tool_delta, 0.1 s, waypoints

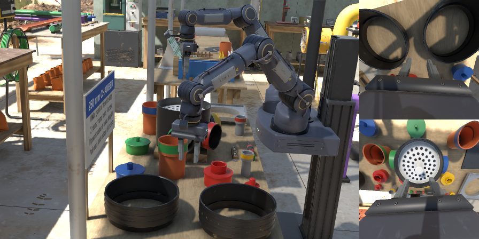R 41 360 1901, 0 100 0, -12 0 99, 54. L 54 547 1315, 1 100 2, -94 0 35, 41. Base. Camera 1420, 1 30 95, 100 -4 0

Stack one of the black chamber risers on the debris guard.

R500499501500499501500 L530522527500503467500 B501500500
